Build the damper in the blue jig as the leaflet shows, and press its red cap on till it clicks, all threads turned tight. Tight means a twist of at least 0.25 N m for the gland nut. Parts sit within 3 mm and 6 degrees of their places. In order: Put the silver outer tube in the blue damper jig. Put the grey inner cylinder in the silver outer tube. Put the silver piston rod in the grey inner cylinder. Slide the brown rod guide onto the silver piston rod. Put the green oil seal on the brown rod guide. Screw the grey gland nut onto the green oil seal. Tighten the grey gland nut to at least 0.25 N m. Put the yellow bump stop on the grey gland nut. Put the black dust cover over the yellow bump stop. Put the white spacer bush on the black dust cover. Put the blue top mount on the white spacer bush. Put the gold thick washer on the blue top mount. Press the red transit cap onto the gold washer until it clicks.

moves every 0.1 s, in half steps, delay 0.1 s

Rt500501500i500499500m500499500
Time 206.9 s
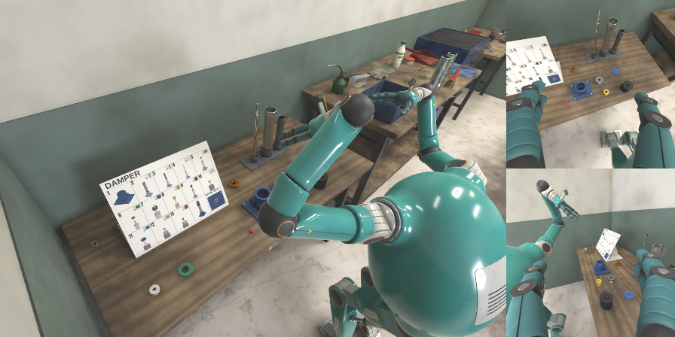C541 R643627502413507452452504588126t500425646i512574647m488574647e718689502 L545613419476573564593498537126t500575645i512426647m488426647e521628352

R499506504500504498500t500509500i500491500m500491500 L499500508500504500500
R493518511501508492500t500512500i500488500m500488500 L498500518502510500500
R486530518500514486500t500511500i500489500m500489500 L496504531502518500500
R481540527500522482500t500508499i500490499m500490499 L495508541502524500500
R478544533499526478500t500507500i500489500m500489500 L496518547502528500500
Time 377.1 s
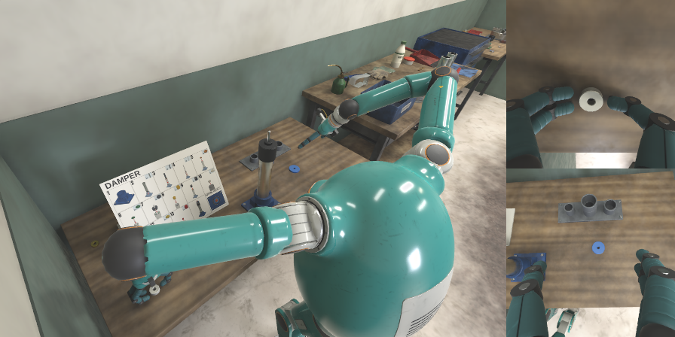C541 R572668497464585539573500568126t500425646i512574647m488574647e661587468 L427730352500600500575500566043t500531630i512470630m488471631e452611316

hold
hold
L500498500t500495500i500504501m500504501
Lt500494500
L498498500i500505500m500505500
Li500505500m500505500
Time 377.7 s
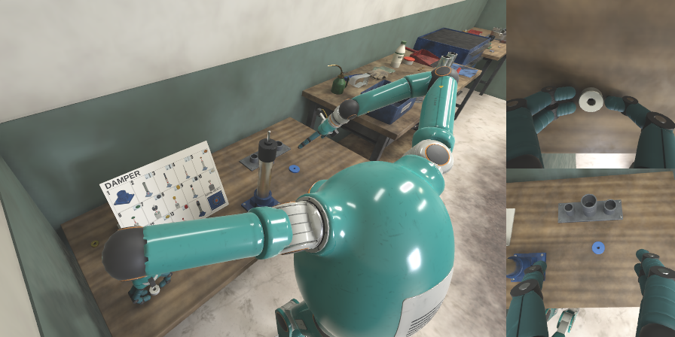C541 R572668497464585539573500568126t500425646i512574647m488574647e661587468 L427730352500600500575500566036t500526630i512473631m488474631e452611316

Lt500498500i500505500m500506500
Li500505500m500505500
Lt500498500i500505500m500505500
Lt500497500i500505500m500505500
Lt500496500i500505500m500505500
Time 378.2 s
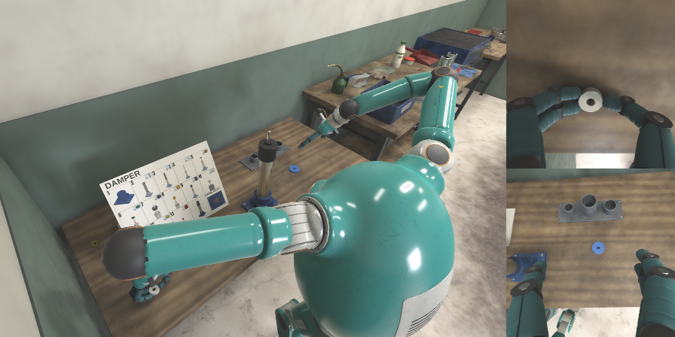C541 R572668497464585539573500568126t500425646i512574647m488574647e661587468 L427730352500600500575500566026t500523630i512480631m488481631e452611316

Lt500501500i500500499m500503500
Lt500498498i500502498m500502498
Lt500496497i500504498m500503498
Lt500494496i500505498m500504497
L500498500t500496498i500503499m500503498
L500492500t500495499i500504499m500504499
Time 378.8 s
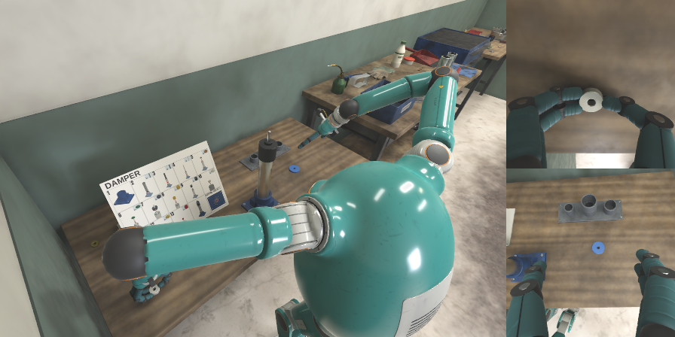C541 R572668497464585539573500568126t500425646i512574647m488574647e661587468 L427730352500600500575500566023t500523629i512482630m488483631e452611316

L500482502m500504498
L500468502
L503456506
L509446525498506500500
L516438548498512500500
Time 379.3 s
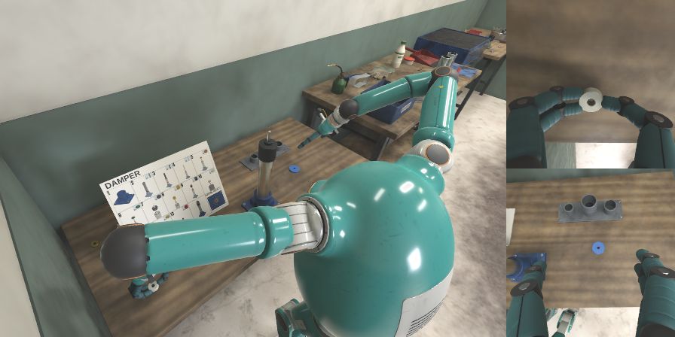C541 R572668497464585539573500568126t500425646i512574647m488574647e661587468 L427723353500600501575500566023t500522629i512482631m488482631e453606314

L522432564500516500500
L527430571500518498500
L528430575500518498500
L526430575500518500500
L526430573500518500500
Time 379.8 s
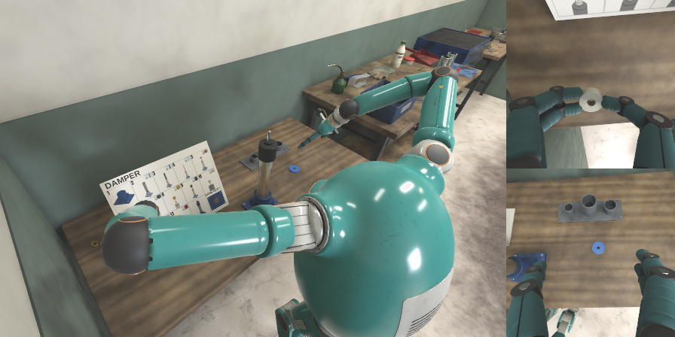C541 R572668497464585539573500568126t500425646i512574647m488574647e661587468 L434704370500600500584500555023t500522629i512482631m488482631e455602314

L528430575500518500500
L528428577500518500500
L526430575500516500500
L526430575500516500500e483510542
L528430575500518500500t500495498i500505498m500505498
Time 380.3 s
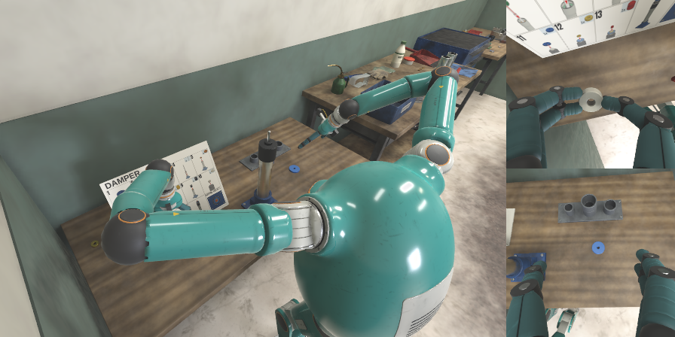C541 R572668497464585539573500568126t500425646i512574647m488574647e661587468 L441685391500600500592500540023t500522629i512482631m488482631e452604320

L532428575500518500500
L537432572500518498500
L541432569500518500500
L547432567500520500500
L555434564500520500500
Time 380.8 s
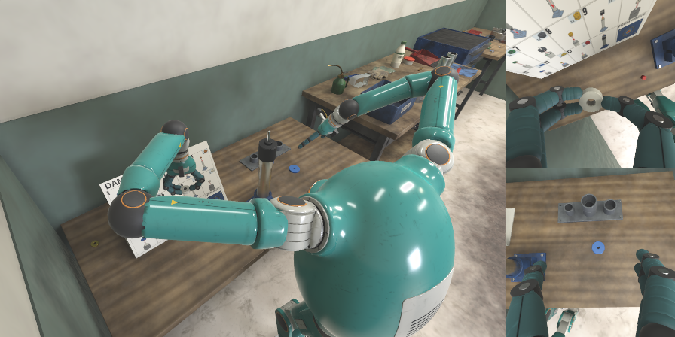C541 R572668497464585539573500568126t500425646i512574647m488574647e661587468 L452664413500600500598500522023t500522629i512482631m488483631e447608340

L560438561500518500500
L566440558500518500500
L571442553500518500500
L577444551500520500500
L581448546500518500500e522476576
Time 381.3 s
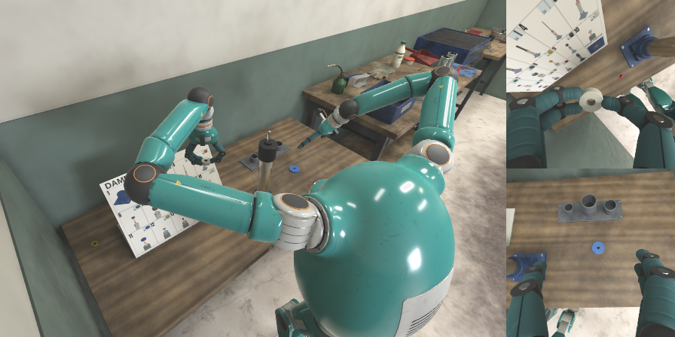C541 R572668497464585539573500568126t500425646i512574647m488574647e661587468 L470647429500600500600500504023t500522629i512482631m488483631e449606362

L586452541500518500500e529456569
L587454537500518500500e534448564
L587456537500518500500e538454564
L589456537500518500500e545458565
L591454535500518500500e550454560
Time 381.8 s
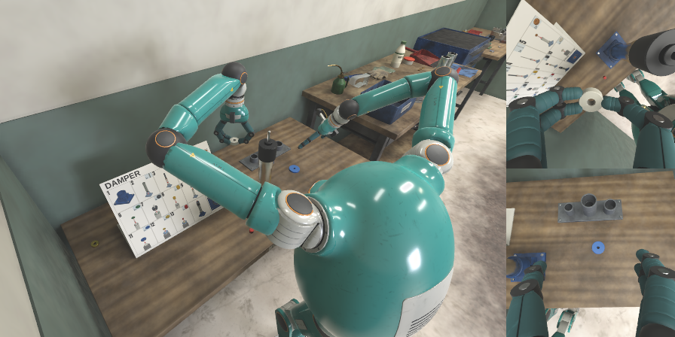C541 R572668497464585539573500568126t500425646i512574647m488574647e661587468 L492635439500600500599500488023t500522629i512482631m488483631e456596377

L589456533500516500500e554456558
L581462532500516500500e553462552
L570468529500514500500e551460538
L551486522502512500500e538472525
L532502512502510498500
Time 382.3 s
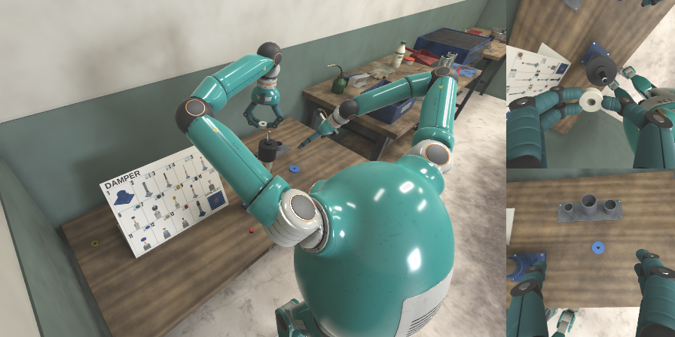C541 R572668497464585539573500568126t500425646i512574647m488574647e661587468 L515624448500600499596500473023t500522629i512482631m488483631e471585392

L513510504
hold
hold
hold
L502508502497500504500
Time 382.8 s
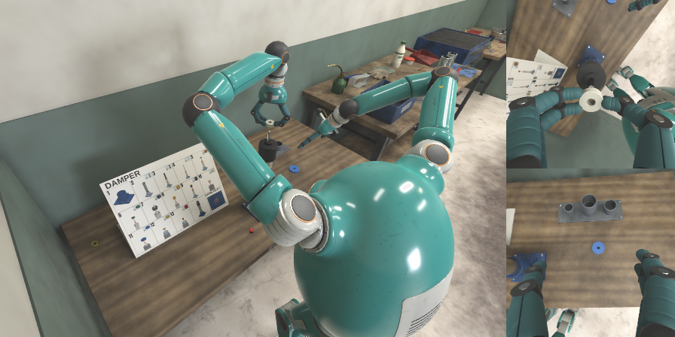C541 R572668497464585539573500568126t500425646i512574647m488574647e661587468 L519624450500600500595499469023t500522629i512482631m488483631e473584394

L502518504495500507500
L502524504497500504500
L500528500
L500526498
L498520500m500506497
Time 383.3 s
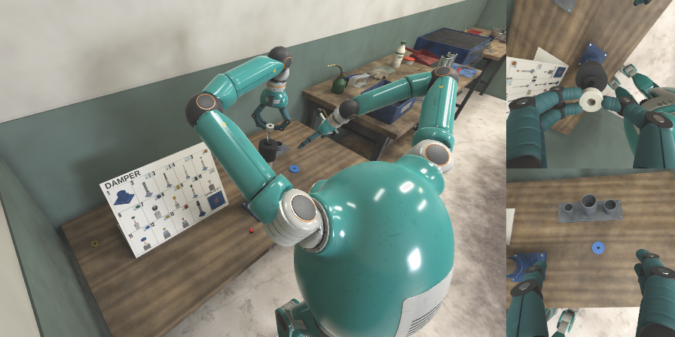C541 R572668497464585539573500568126t500425646i512574647m488574647e661587468 L519630450497600497595502469023t500522629i512482631m488483631e474586396

L500522500
L500528500
L500534500t500496499m500505497
L500536500
L500530500
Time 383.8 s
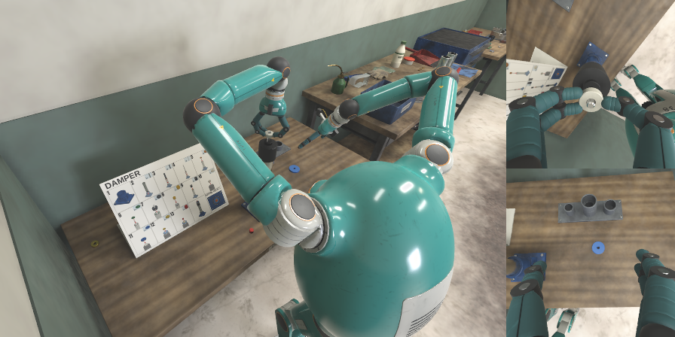C541 R572668497464585539573500568126t500425646i512574647m488574647e661587468 L519637450497600497595502469023t500522630i512482631m488483631e472590397

L500522500
hold
L500502500
hold
hold
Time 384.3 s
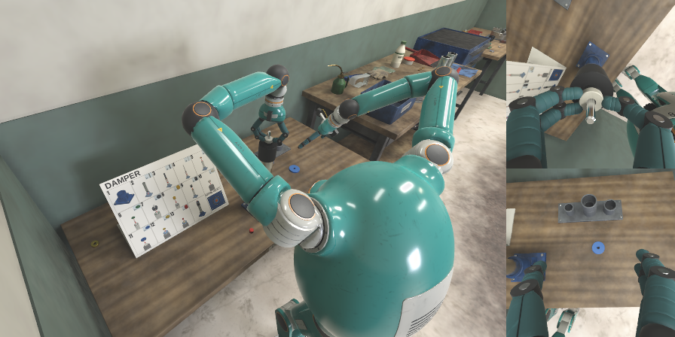C541 R572668497464585539573500568126t500425646i512574647m488574647e661587468 L519641450497600497595502469023t500523630i512482631m488483631e472591397

R497516508496502497500t500503500i500498500m500497500 Lt500496499i500504498m500504498
R492536517491504493500t500511500i500489500m500489500 Lt500499499i500502499m500502499
R487554524487508490500t500512500i500488500m500488500 Lt500501500i500499500m500499500
R486566530484510488500t500510499i500489499m500489499 Lt500502500i500498500m500498500
R484578536482512486500t500508499i500490499m500490499e427524529 Lt500503500i500497500m500496500
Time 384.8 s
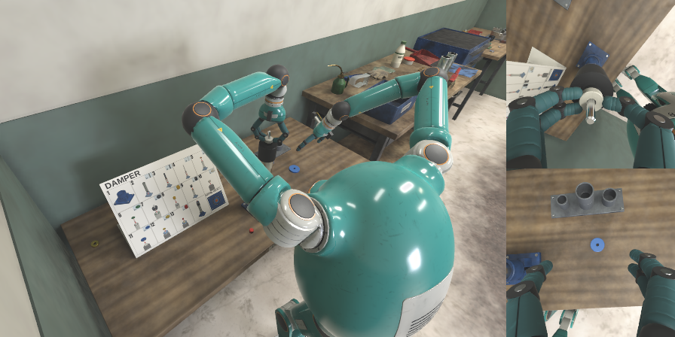C541 R570677500471590533576501565110t500436646i512563647m488563647e654589472 L519641450497600497595502469025t500524630i512481631m488482631e472591397

R483584540480514484500t500506500i500489500m500489500 Lt500504501i500496500m500496500
R479586541478514485500t500506500i500488500m500488500 Lt500509501i500489500m500489500
R481588541478514485500t500506500i500487499m500487499 L500498500t500507501m500490500
R483588540478514485500t500507500i500488495m500488495 L500480500t500504500i500493500
R484588536480514484500t500508500i500495499m500495499 L500456500
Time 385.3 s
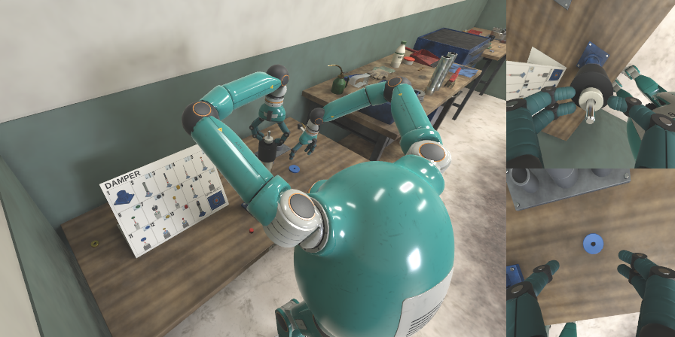C541 R565701511488598516584502554084t500445646i512546646m488546646e634601480 L519640450497600497595502469043t500532631i512471631m488472631e472591397

R487582526482512486500t500509500i500496496m500496496 L502432502t500500499
R492572517485510490500t500509497 L496422501500502500500e517460492
R497554510489506493500t500503498i500498499m500498499 L468438490505508495500
R499538504493504495500t500505500i500494498m500494498 L437464480513516488500
R498520500498504496500t500503499i500499500m500499500 L412490473518520484500
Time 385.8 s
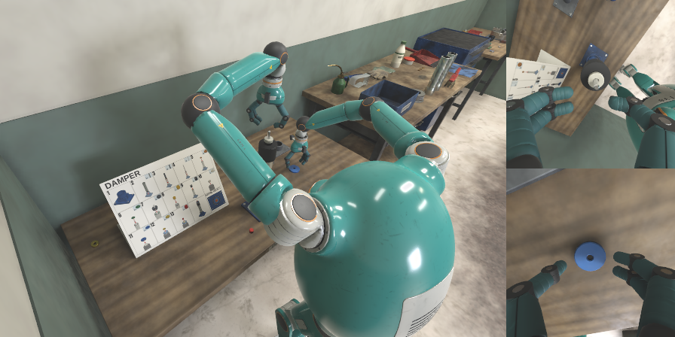C541 R563721516499600500589501545066t500456644i512539642m488539642e618624481 L513623448501600502593500463045t500532630i512470631m488470631e469585390

Rt500508500i500496499m500496499 L401502470522524481500
Rt500501496i500503500m500503500 L399506471522524481500
Rt500501501i500500499m500500499 L401508470520524483500
Rt500504499i500497499m500497499 L399508471520524483500e459530398
Rt500499498i500502500m500502500 L399508471522524481500
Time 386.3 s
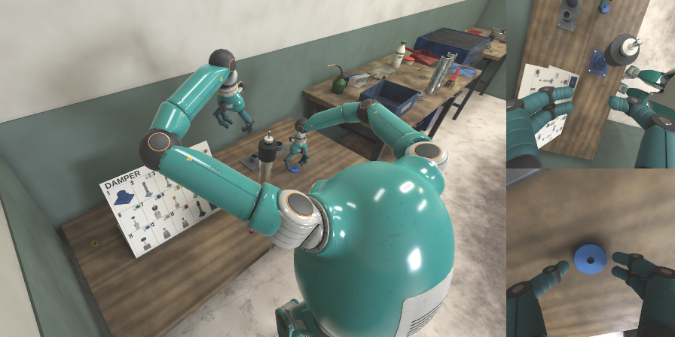C541 R563721516500600500590500544061t500460643i512538641m488538641e617625481 L488625441518597519583495444045t500532630i512470631m488470631e454594368

Rt500498497 L399508471522526481500
L397510471522526481500
L398508473522524481500
L402508472522524483500
L410508473520522485500
